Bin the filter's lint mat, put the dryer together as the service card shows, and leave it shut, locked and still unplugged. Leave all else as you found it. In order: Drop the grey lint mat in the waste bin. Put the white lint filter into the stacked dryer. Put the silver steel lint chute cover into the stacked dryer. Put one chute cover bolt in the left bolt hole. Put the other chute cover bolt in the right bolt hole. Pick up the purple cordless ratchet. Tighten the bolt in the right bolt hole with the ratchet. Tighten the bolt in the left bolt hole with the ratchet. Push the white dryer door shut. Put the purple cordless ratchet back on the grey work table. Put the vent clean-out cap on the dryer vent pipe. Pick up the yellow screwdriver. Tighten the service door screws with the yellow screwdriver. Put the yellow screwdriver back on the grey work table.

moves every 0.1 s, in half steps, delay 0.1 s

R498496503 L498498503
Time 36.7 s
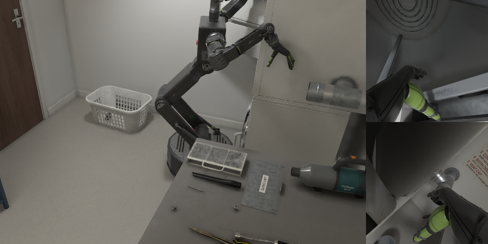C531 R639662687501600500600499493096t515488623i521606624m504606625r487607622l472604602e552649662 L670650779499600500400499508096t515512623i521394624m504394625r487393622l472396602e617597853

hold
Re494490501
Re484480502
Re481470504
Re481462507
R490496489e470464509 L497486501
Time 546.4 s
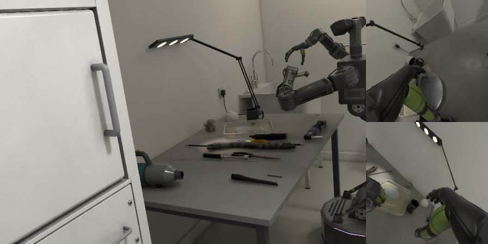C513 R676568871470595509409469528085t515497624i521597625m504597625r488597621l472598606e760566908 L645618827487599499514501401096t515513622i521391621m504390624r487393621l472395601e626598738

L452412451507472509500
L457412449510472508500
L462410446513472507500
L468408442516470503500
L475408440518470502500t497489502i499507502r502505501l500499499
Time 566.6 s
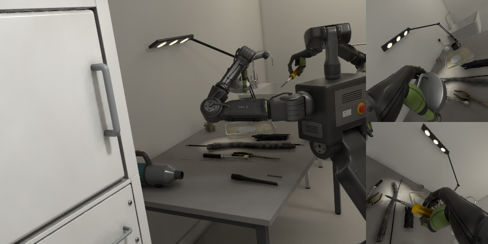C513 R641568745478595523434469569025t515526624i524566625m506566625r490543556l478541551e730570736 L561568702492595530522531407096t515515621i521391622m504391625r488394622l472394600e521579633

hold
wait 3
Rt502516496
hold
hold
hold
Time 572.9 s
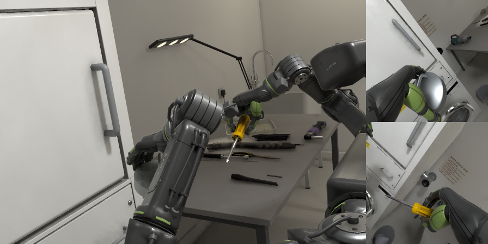C513 R531568506470595511411469532025t515526624i524566625m506566625r490543556l478541551e615570539 L479568431480595523561531427096t515515621i521391622m504391625r488394622l472394600e475579352

B501528500
B501523500
Lt498490502m500510501 B501518500
B501512500
B500507500
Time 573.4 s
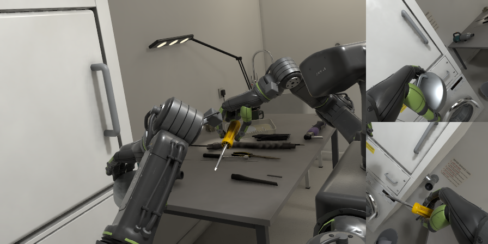C513 R524568497470595511411469532025t515526624i524566625m506566625r490543556l478541551e608570529 L472568422480595523561531427096t515515621i521391622m504391625r488394622l472394600e468579343

hold
hold
hold
hold
hold
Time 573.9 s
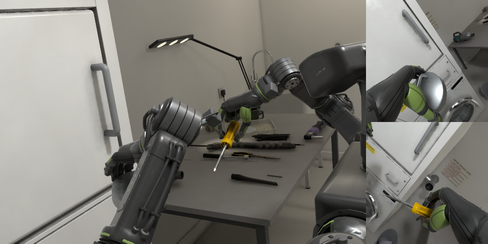C513 R524568497470595510411468532025t515526624i524566625m506566625r490543556l478541551e608570529 L472568422480595523561531427096t515515621i521391622m504391625r488394622l472394600e467579342

hold
hold
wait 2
R503502499 L503502499
R503512499e500514500 L501512498e500514500
R501526498e498528499 L501526498e500528500
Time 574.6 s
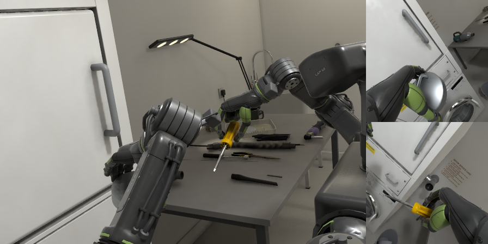C513 R524569497470595510411468532025t515526624i524566625m506566625r490543556l478541551e608571529 L472569422480595523561531427096t515515621i521391622m504391625r488394622l472394600e467580342

R501536498e498540499 L503538499e500540500
R503544499e500546500 L503546499e500548500
R503548499e504546501 L503548499e501548498
R503540499e502540501 L501540498e501540498
R503532499e500536500 L501532498e500534500
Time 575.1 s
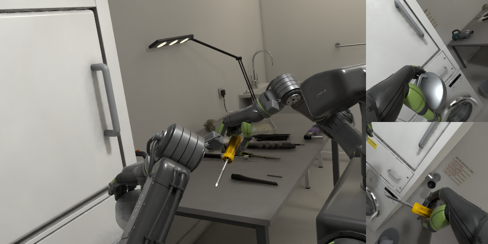C513 R524581497470595510411468532025t515526624i524566625m506566625r490543556l478541551e609582529 L472581422480595523561531427096t515515621i521391622m504391625r488394622l472394600e467592341

R501534498e498536499 L503534499e500536500
R501538498e498540499 L503536497e500540500
R501538498e498542499 L503538497e499542502
R503540499e500542500 L503540499e499544502
R503538499e500540500 L503538499e500540500
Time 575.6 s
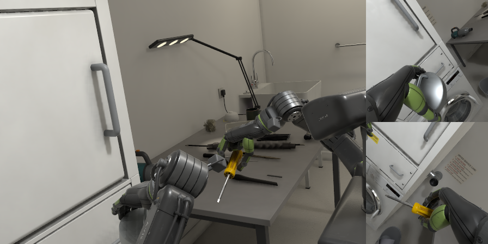C513 R524592497470595510411468532025t515526624i524566625m506566625r490543556l478541551e608593529 L472591422480595523561531427096t515515621i521391622m504391625r488394622l472394600e467603342

R503536499e500538500 L501536498e500538500
R503532497e500536500 L501534498e500536500
R503534499e500536500 L503534499e500536500
R501530498e498534499 L503530499e499532502
R501526498e496532499 L503524499e499532504
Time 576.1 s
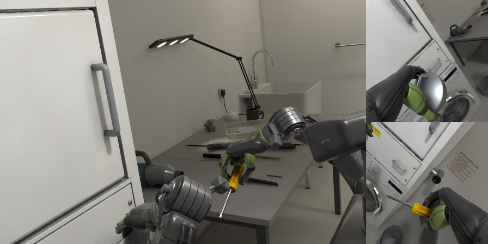C513 R524602497470595510411469532025t515526624i524566625m506566625r490543556l478541551e608604529 L472602422480595523561531427096t515515621i521391622m504391625r488394622l472394600e467613341

R503516499e494526498 L501518498e500524506
R503504499
hold
hold
hold
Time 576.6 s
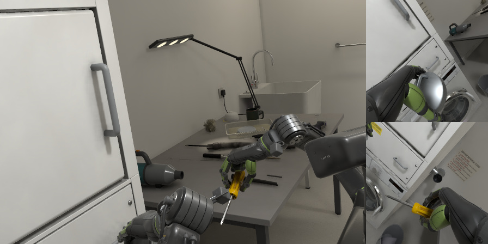C513 R524605497470595510411468532025t515526624i524566625m506566625r490543556l478541551e608607529 L472605422480595523561531427096t515515621i521391622m504391625r488394622l472394600e467616342

hold
R510498478497512503500 L501504504501504498500t496490502i500505502r502507502
R519498458494524504500 L500510511503508497500
R524496445494532506500t503516496i499491497 L498516516506512494500
R525494441494534506500e459442483 L498520518506516494500
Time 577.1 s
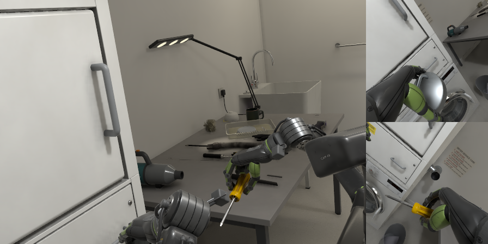C513 R527605489469594511417467546025t515526624i524566625m506566625r490543556l478541551e603602528 L472607424484595526558531425096t515515621i521391622m504391625r488394622l472394600e467619342

R523490442495536507500e465418473 L497522520506518494500
R518486445495536509500e467408463 L498522523506518494500
R513490445493536508500e470406453 L498522523507516492500
R509496450491536507500e473408446 L498522523507516492500
R507502456491536507500e478414441 L498522523506518494500
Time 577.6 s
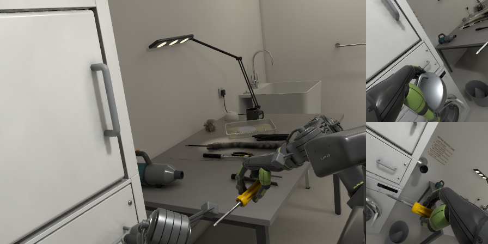C513 R531604475467593516440466572025t516526624i524566625m506566625r490543556l478541551e594579517 L471614431495594534547532418096t515515621i521391622m504391625r488394622l472394600e468627340

R503504461492536506500e483418435 L500522525506518494500
R495502466492536506500e485424429 L500522525506516494500
R487498472493536508500e486430427 L498522525506516494500t498489502i499505501
R482496474493536508500t501517496i499492498e487436423 L498522525505516491500
R477496475493536508500e488442419 L498522523505516491500
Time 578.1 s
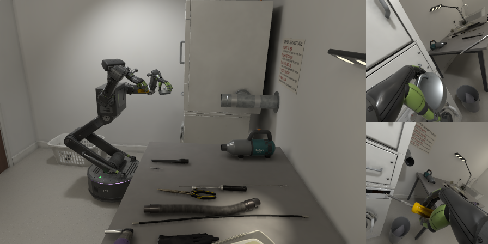C519 R424617784538592497568469434025t516526624i524566625m506566625r490543556l478541551e384571728 L463633836511592462428534561096t515515622i521391622m504391625r488394622l472394600e420647922

R513496532510536496500e470450580 L512522481491516503500
R516496532510536496500e483464576 L512522478491518503500
R522496529510534496500e506482568 L512522478491518503500
R531498528511534498500e520494563 L515522478491516503500
R541498527511536498500 L514522476490516504500
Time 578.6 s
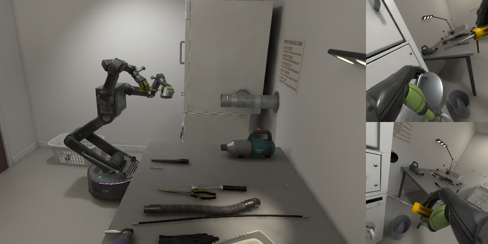C519 R430617793539592492541475412025t515526624i524566625m506566625r490543556l478541551e383563748 L466640830502589454437537569096t515514622i521391621m504391625r488394622l472394600e421655919

R547498527510536496500e523502566 L512522478490516504500
R554498526510534496500e523506566 L512522478491516503500
R560496523510534493500e535516561 L512522478491516503500
R566496524510534493500e555534553 L512522478493518504500
R568496524510534496500e559544552 L514522476493518504500
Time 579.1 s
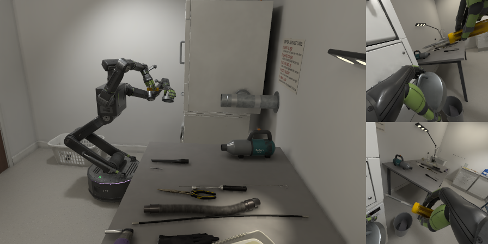C519 R446617800538592488509483402025t515526624i524566625m506566625r490543556l478541551e393568765 L470646824491584447448541575096t515514622i521391621m504391625r488394622l472394600e423661913

R566498518509528497500e546540553 L514524476493516504500
R562496514507522496500e528530551 L511522479491516503500
R554494505504512496500 L508516482493514501500m500511502
R543496499 L505510485494510503500
R523496495 L502506490
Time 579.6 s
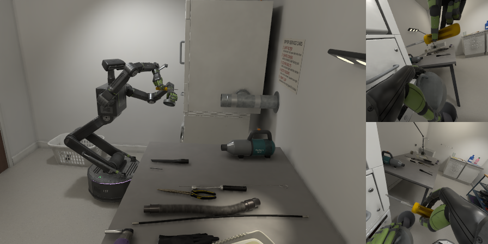C519 R463617803537592486491489401025t515526624i524566625m506566625r490543556l478541551e401576776 L473652819480580443457545578096t515514621i521391621m504391625r488394622l472394600e425665906

hold
R496496498
hold
hold
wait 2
L497496497
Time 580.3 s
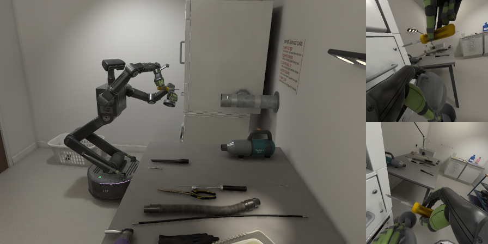C519 R464617803537592486492489401025t515526624i524566625m506566625r490543556l478541551e402576776 L473652819480580443457545578096t515514621i521391621m504391625r488394622l472394600e425666905

R499496496 L499496496
hold
hold
hold
R506498500
R515498502
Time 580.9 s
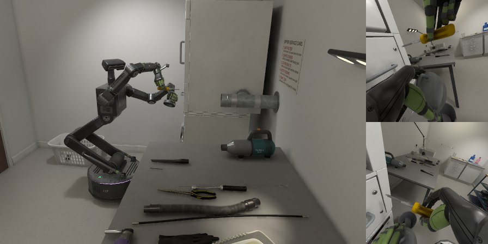C519 R464616803537592486492489401025t515526624i524566625m506566625r490543556l478541551e402577776 L473652819480580443457545578096t515514621i521391621m504391625r488394622l472394600e425666905

R521498502
R521498502
R514498501
R509498497
R504498496
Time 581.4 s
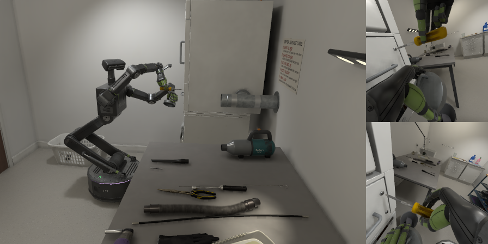C519 R469617804537592486492489401025t515526624i524566625m506566625r490543556l478541551e404580779 L473652819480580443457545578096t515514621i521391621m504391625r488394622l472394600e425666905

hold
hold
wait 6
Rt500517495m500494498
hold
hold
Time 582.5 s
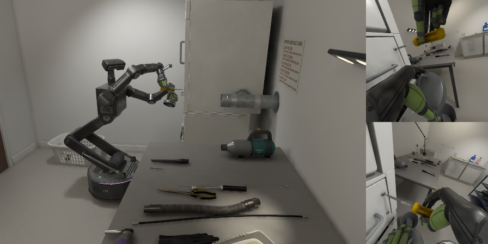C519 R470617804537592486492489401025t515526624i524566625m506566625r490543556l478541551e404580779 L473652819480580443457545578096t515514621i521391621m504391625r488394622l472394600e425666905

R499496499
R500496500 Li499506502r501506501
Rt503516496
hold
hold
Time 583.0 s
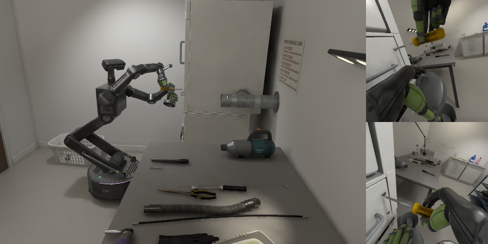C519 R470617804537592486492489401025t514526624i524566625m507567625r490543556l478541551e404580779 L473652819480580443457545578096t515514621i521391622m504391625r487394622l472394600e425666905

hold
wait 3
R499498499
R501498499
R501498499
R501496499
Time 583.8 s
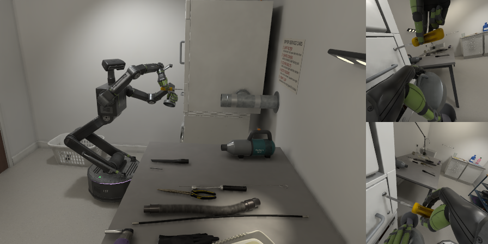C519 R471617804537592486492489401025t514526624i524566625m507566625r490543556l478541551e405581780 L473652819480580443457545578096t515514621i521391622m504391625r487394622l472394600e425666905

R500496497
R502498496
hold
Rt504516496m499493498
hold
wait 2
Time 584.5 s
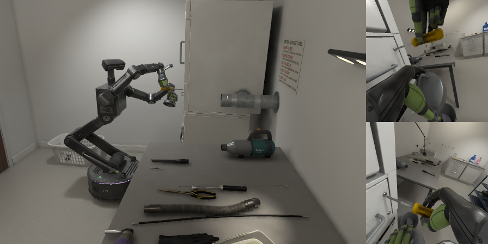C519 R471617804537592486492488401025t514526624i524566625m506566625r490543556l478541551e405581780 L473652819480580443457545578096t515514621i521391622m504391625r487394622l472394600e425666905

R496498498
R490498498
R490496498
hold
hold
hold
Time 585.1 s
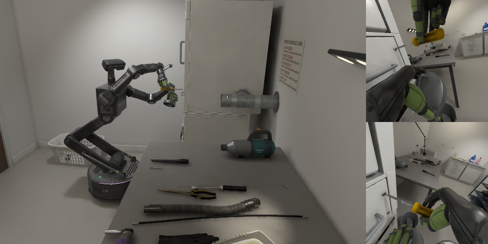C519 R470617804537592486492489401025t516526624i524567625m506566625r490543556l478541551e405580779 L473652819480580443457545578096t515514621i521391622m504391625r487394622l472394600e425666905

hold
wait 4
R497498497507500499500
R497500497516500499500e511504476
R499500496518500499500
R499498496518500499500
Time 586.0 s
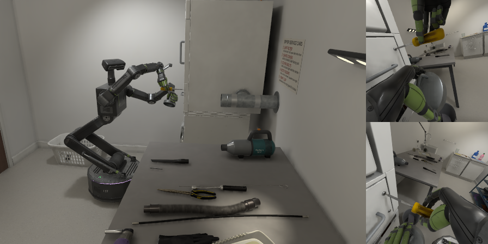C519 R471617804538592494492497400025t516526624i524567625m506566625r490543556l478541551e406581775 L473652819480580443457545578096t515514621i521391622m504391625r487394622l472394600e425666905

hold
R497498500504500499500
R497498500
Rt501517496
hold
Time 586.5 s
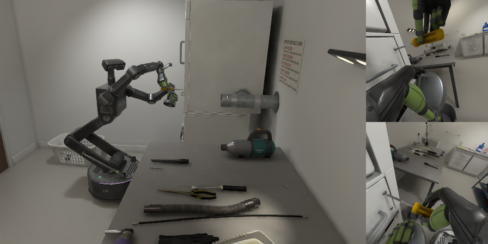C519 R471617804538592499492503400025t516526624i524567625m506566625r490543556l478541551e406580773 L473652819480580443457545578096t515514621i521391622m504391625r487394622l472394600e425666905

hold
hold
hold
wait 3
R496496496t503525491i498487496m500489495e509508495
R497496494t503529489i498485495m500487494e512510492
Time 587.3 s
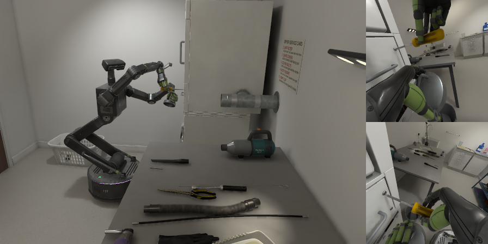C519 R471617804538592499492502400025t515527624i524566625m506566625r490543556l478541551e407581772 L473652819480580443457545578096t515514621i521391622m504391625r487394622l472394600e425666905

Rt504531488i498483495m500485494
hold
hold
hold
hold
hold
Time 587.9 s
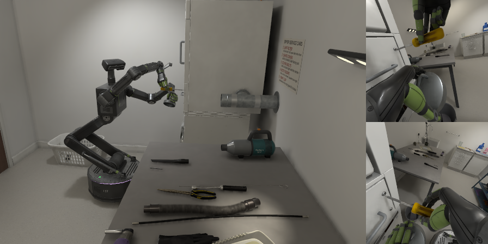C519 R471617804538592499492503400024t515527624i524566625m507566625r490543556l478541551e407581772 L473652819480580443457545578096t515514621i521391622m504391625r487394622l472394600e425666905

hold
Lt496489502m501511502r502506501
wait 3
R496492496
R496488493
hold
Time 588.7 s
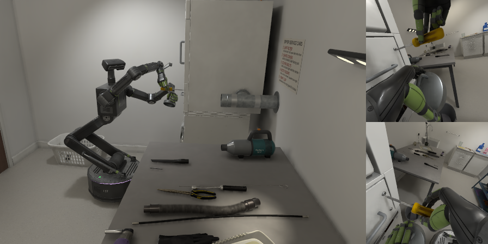C519 R471616803538592499492502400024t515527624i524566625m507566625r490543556l478541551e407581771 L473652819480580443457545578096t514514621i521391622m504391625r488394622l472394600e425666905

hold
hold
hold
Lt498489502
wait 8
R500496497
hold
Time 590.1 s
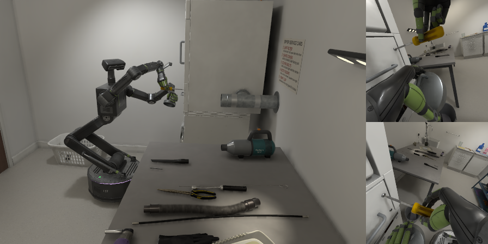C519 R471616803538592499492503400024t515527624i524566625m507566625r490543556l478541551e407581771 L473652819480580443457545578096t515514621i521391622m504391625r488394622l472394600e425666905

R500498497
R500498497 Lt499489502i499507502m500511501
R501498499
hold
R500496497
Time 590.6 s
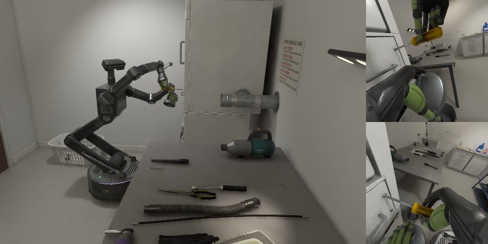C519 R472616803538592499492503400024t515527624i524566625m507566625r490543556l478541551e407581772 L473652819480580443457545578096t516514621i521392622m504391625r488394622l472394600e425666905

hold
hold
R496498498
hold
Rt505530488
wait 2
R500496497
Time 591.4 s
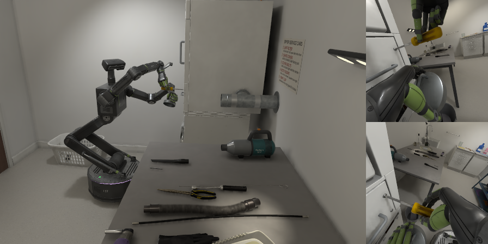C519 R472616803538592499492503400024t515527624i525566625m507566625r490543556l478541551e407581772 L473652819480580443457545578096t516514621i521392622m504391625r488394622l472394600e425666905

hold
R500498497
hold
Lt496489502m500510502
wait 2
R501498499
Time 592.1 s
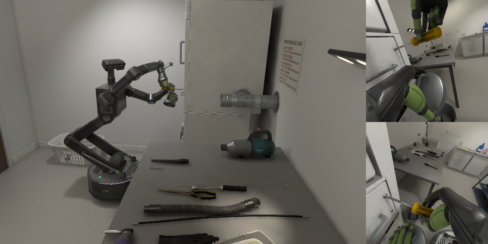C519 R472616803538592499492503400024t515527624i525566625m507566625r490543556l478541551e408582772 L473652819480580443457545578096t515514621i521392622m504391625r488394622l472394600e425666905

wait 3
Rt506530489i497482494
hold
hold
R502498496513500499500
R502498493526500498500
R502500490533500497500
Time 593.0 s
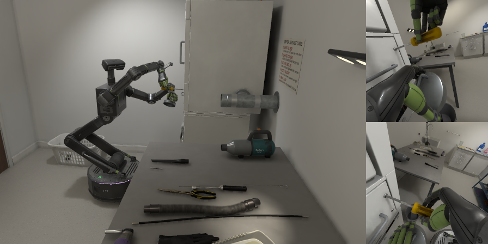C519 R472616803538592505492508401024t515527624i524566625m506565625r490543556l478541551e408582768 L473652819480580443457545578096t515514621i521392622m504391625r488394622l472394600e425666905

R502502490537500496500
R502502490538500497500e491490440
R500502492538500497500t507532488i498485495m499487496e487488441
R502500493540500496500
R502502493541500497500
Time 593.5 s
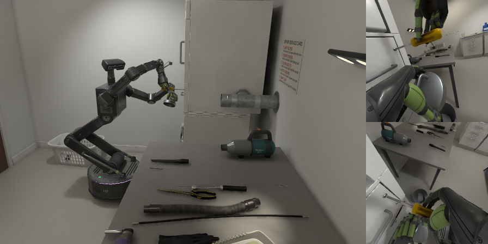C519 R472616802541585533492540408024t514526625i524565625m506565625r490543556l478541551e407580753 L473652819480580443457545578096t515514621i521392622m504391625r488394622l472394600e425666905

R502502490541500497500
R502502493540500496500
R500502494540500496500t508533487e494520435
R502504496541500497500
R502504496541498497500
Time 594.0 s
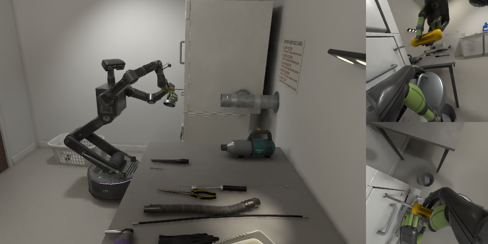C519 R472617802543567560493569428024t514526625i524565625m506565626r490543556l478541551e406586735 L473652819480580443457545578096t515514621i521392622m504391625r488394622l472394600e425666905

R503504494540498496500
R502504496540500496500
R502504496541500497500
R503504497541500497500
R501504499540500496500e491540452
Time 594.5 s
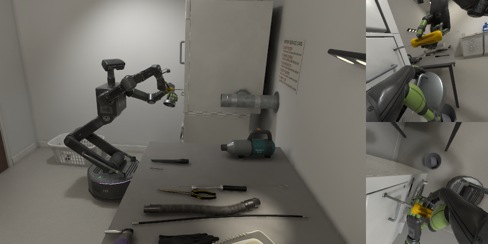C519 R472618802544541580496590456024t514526624i524565625m506565626r490543556l478541551e405596720 L473652819480580443457545578096t515514621i521392622m504391625r488394622l472394600e425666905

R501504499538500497500
R501502499540498499500
R500502500541498497500t509533487m500486494
R500504500540500496500
R501504501540500496500
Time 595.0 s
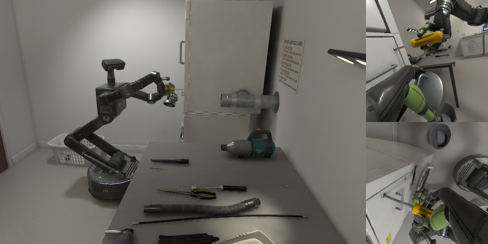C519 R472618802545511589498599489024t514526624i524565625m506565626r490543556l478541551e402608709 L473652818480580443457545578096t515514621i521392622m504391625r488394622l472394600e425665905

R501504501541500497500
R501504501541500497500 Lt498489502r502507502
R500502503540500496500
R500502503540498496500t510533487i497485495
R501502504538498497500e495558486
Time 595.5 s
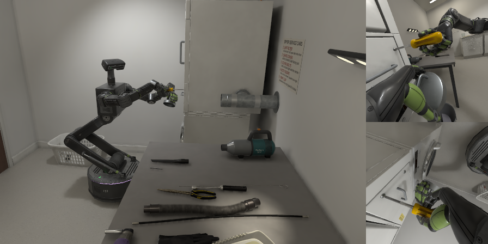C519 R473618803545478587501597524024t514526624i524565625m507565626r490543556l478541551e400623702 L473652818480580443457545578096t515514621i521392622m504391625r488394622l472394600e425665905

R500502506537500499500
R498500504533500497500
R499498501520498498500
R499496501508498500500
R500496503
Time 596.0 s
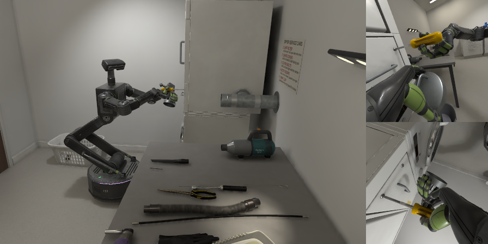C519 R473618803544457579503589546024t514526624i524565625m507565626r490543556l478541551e399632701 L473652818480580443457545578096t515514621i521392622m504391625r488394622l472394600e425666905

R500498503503500500500
hold
Rt511533487
hold
R500496503508500500500
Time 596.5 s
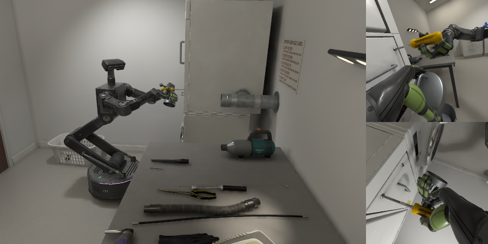C519 R473619803544457579503588547024t514526625i524565625m507565626r490543556l478541551e399633701 L473652818480580443457545578096t515514621i521392622m504391625r488394622l472394600e425666905

R500498503517500501500
R501500504521498499500
R501500504520498498500
R501498501513500499500
hold
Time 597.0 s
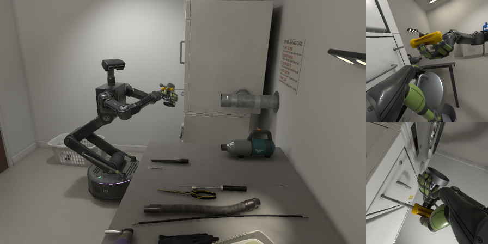C519 R473619803543446572504581558024t514526625i524565625m507565626r490543556l478541551e400640702 L473652818480580443457545578096t515514621i521392622m504391625r488394622l472394600e425666905

hold
hold
hold
R490496501 L496492504501498499500
R480496502t512533486m498486493 L494488508503496497500
R464496506 L490484512504492496500
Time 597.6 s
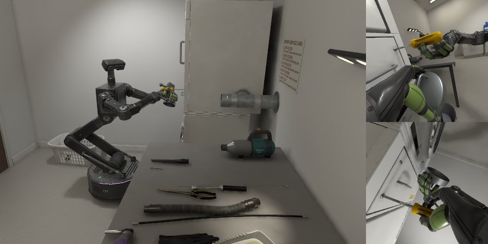C519 R471618803544446571504581559024t516527624i524565625m507565626r490543556l478541551e399640701 L473651819481581444456544578096t515514621i521392622m504391625r488394622l472394600e425665906

R456494505 L487482515506488497500
R452480501493498501500t502530488i498481494m499488495 L485480516506488497500
R453464500484498501500t498529489i498479493e478428482 L487478515506488497500e497492511
R472442499474500502500e483404494 L488478517506488497500e494484520
R490426498467500503500t496529489m501490495e495402510 L488480517506488497500
